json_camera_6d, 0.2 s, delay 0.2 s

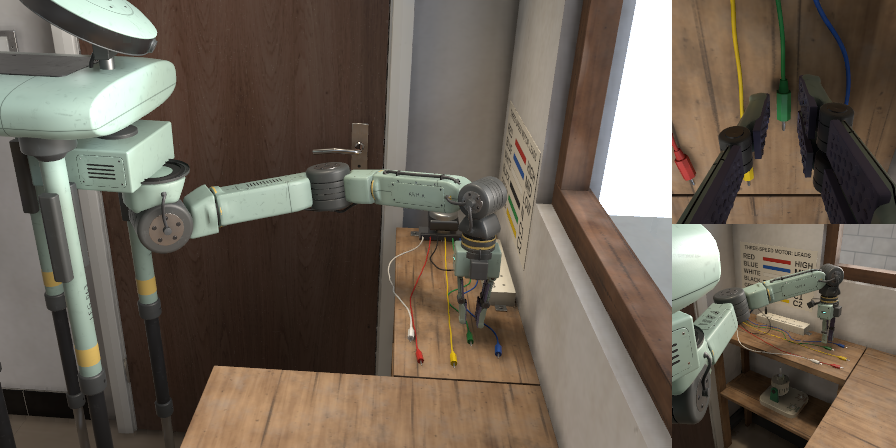R 267 179 1322, -1 92 38, 100 4 -8, 20. Base. Camera 769, 1 -91 -42
{"arm": {"position": [0.267, 0.179, 1.322], "rotation": [0.089, -0.378, 0.922, 0.996, 0.040, -0.079], "gripper": 0.020}, "base": [0.000, 0.000, 0.000]}

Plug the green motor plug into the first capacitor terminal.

{"arm": {"position": [0.267, 0.185, 1.325], "rotation": [0.088, -0.373, 0.924, 0.996, 0.041, -0.079], "gripper": 0.020}, "base": [0.000, 0.000, 0.000]}
